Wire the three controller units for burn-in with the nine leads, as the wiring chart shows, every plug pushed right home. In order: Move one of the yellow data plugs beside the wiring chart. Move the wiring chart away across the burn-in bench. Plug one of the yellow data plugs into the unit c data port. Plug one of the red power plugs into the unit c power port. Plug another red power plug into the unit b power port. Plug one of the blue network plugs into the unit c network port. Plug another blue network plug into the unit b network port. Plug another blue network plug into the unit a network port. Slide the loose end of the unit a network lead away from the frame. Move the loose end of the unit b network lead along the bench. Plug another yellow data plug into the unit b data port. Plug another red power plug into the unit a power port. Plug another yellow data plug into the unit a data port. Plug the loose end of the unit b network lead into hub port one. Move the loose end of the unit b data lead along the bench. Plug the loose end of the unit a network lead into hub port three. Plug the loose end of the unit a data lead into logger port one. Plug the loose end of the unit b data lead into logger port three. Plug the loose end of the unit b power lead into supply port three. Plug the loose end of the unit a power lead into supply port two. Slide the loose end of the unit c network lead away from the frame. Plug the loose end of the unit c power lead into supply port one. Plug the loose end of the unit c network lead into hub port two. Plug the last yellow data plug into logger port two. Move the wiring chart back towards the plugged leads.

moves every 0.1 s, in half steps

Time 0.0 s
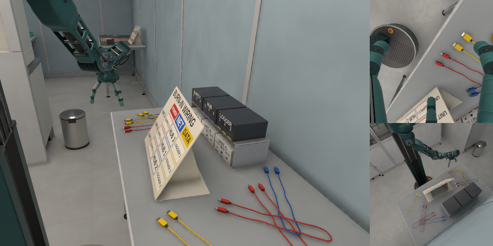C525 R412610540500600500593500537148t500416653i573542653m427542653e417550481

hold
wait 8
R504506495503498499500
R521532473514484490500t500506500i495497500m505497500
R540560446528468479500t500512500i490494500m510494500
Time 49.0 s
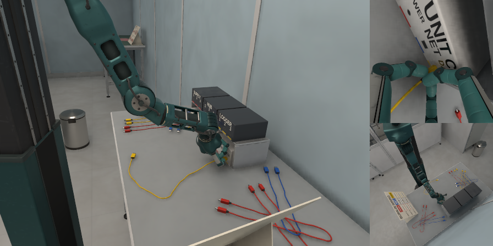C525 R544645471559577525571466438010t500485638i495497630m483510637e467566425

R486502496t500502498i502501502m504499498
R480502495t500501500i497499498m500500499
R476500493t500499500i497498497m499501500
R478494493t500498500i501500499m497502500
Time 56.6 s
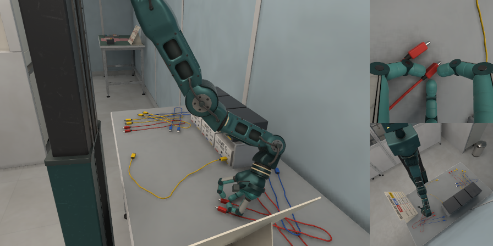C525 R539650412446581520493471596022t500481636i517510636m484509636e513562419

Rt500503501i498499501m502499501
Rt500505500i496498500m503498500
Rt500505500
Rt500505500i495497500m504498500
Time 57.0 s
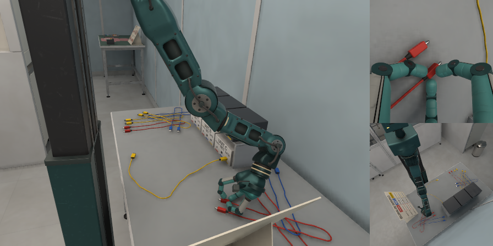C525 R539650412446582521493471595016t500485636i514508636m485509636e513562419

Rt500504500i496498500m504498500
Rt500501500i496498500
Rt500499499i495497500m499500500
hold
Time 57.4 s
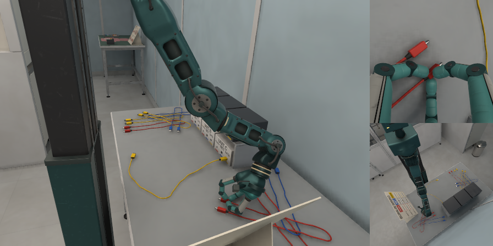C525 R539650412446582521493471595011t500486637i509505637m486508637e513562419

Ri498499500
Rt500504498i496498497m505497497
hold
hold
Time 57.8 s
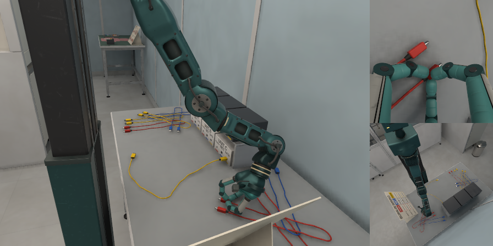C525 R538650412446581521493471595009t500486636i506504635m485508636e513562419

R498478502500502500500t500504498m506497497
R497452506502508498500m507496496
R498444522511524491500t500505497i498499498
R491452543518542486500i497498498m508495495
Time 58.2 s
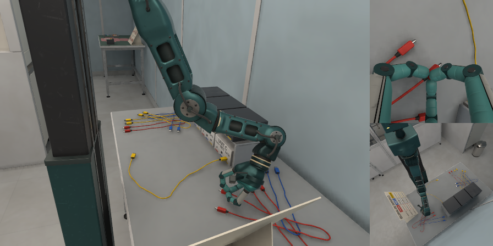C525 R538642416453583530502467594007t500487636i504503633m485509637e505566419

R479466564519554488500t500506496m509495494
R467476581519560492500i497498498m510494493
R460486590516560498500t500507496
R459492594514560502500t500507495i497498497m511494492
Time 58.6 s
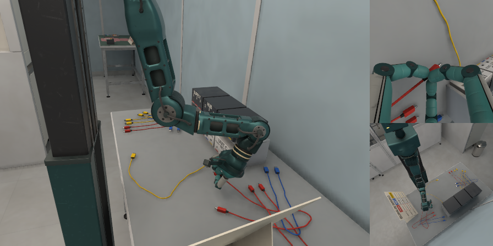C525 R532637433475580555537456581005t500487636i503502632m485508637e490571419

R459496596513562506500
R459500594513562508500t500508494i496498497m512493491
R464502590511562509500t500509494m513492490
R468504587509562509500i495497496m514492490
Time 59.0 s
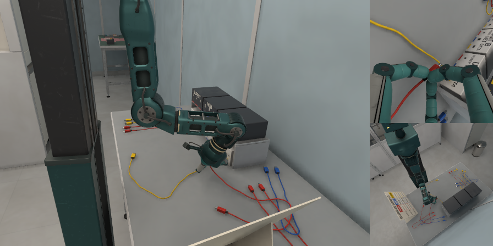C525 R525637453499575566570454554005t500487636i502501632m485508637e475573421

R473506581509562509500
R475506578509562511500t500510493m515491489
R479506574507562511500t500511492i495497495m516491488
R484506571505562511500
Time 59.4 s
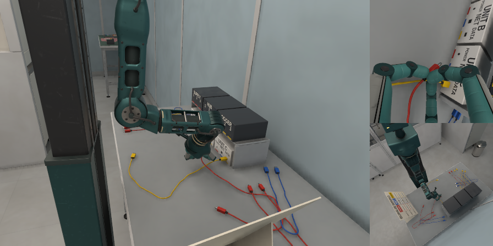C525 R520638468523574564589458517004t500487636i501500631m486508637e463572418

R491508565503562510500
R497508560503562510500
R502508557503562510500
R506508553501562510500
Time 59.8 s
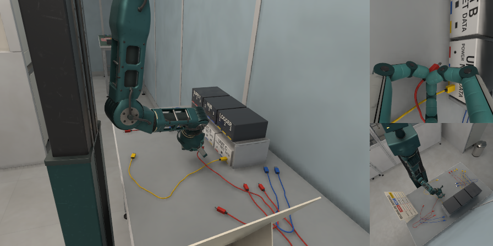C525 R520640480543576549590464476003t500487636i500500630m486508637e459571413

R511510548499562510500
R515510544499562510500
R522510539497560510500
R528512535497556510500
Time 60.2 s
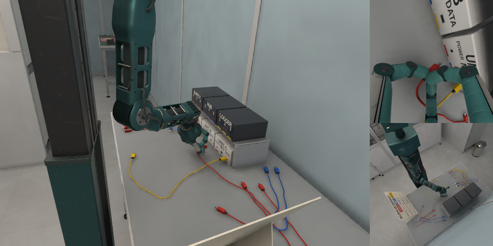C525 R525643488554580525574469440004t500487636i500500630m486508637e466572413

R537516528499536506500
R538520520500514504500
R527512509t500509494i498499499m514492489
R510504503502500500500t500508495i499500500m513493490
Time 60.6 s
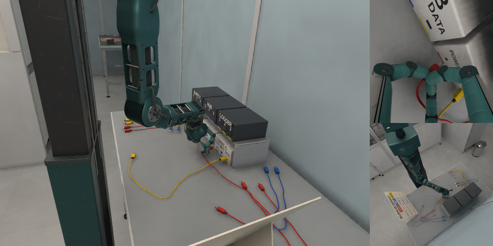C525 R531646492554582519568470433004t500487637i500500630m486508637e472573420

Rt500505497i504502503m508495494
hold
hold
Ri502501501
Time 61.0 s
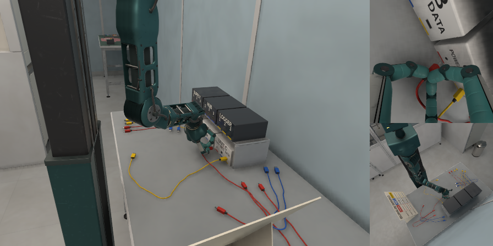C525 R531646491555581519568471432005t500486637i502501632m486508637e472573420

hold
R506500503500502498500
R514498504503506492500
R515498506503508492500
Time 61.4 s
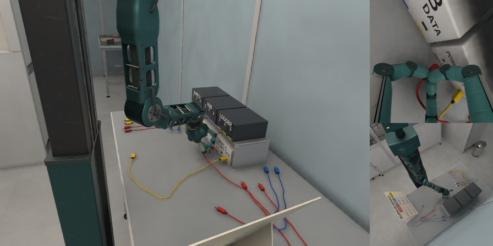C525 R533646492558579519565469430005t500486637i503502632m486508637e472573420

R511498505
R511498505500502498500
R510500503
R510500503
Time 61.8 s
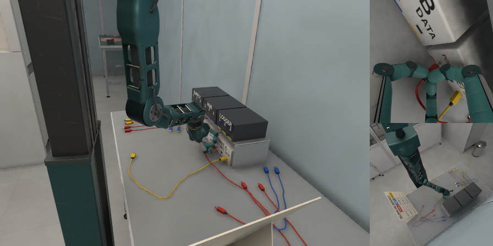C525 R534646493559579518563469429006t500486637i503502632m486508637e473573421

Rt500506496i499499499m510495493
Rt500507495i497498498m511494491
Rt500509494i496498497m512493490
Rt500510493i495497496m514492489
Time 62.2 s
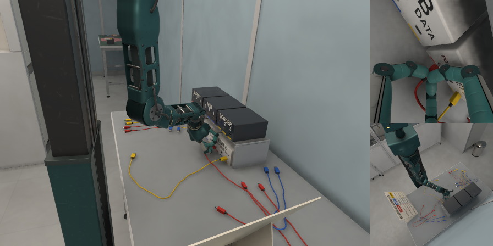C525 R535646493559579518563469429004t500486637i502501631m486508637e473573421

Rt500511492m515492488
Rt500517486i488493488m522488479
Rt500523479i483490480m528484468
Rm529483468
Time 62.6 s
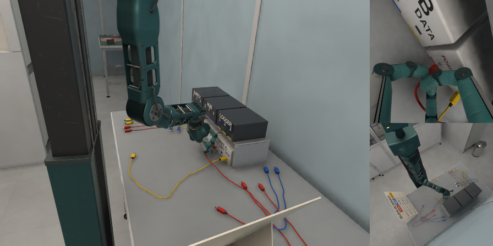C525 R535646493559579518563469429012t500486637i489494618m486508637e473573421

Rt500525478i491495493m530483467
Ri499500506
R508498501i502501510
R512498501500500498500i502501505
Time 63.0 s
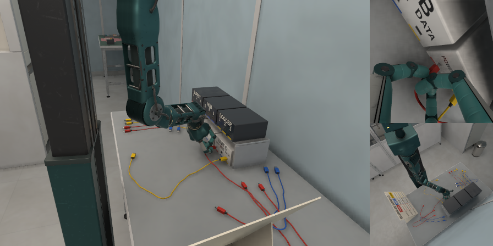C525 R535646493559579518564469429014t500487637i485492620m486508637e473573422

R516498504i499500498m531482465
R520496504502500496500i498499495
R525494507503500494500
R527496507503500494500i500500499
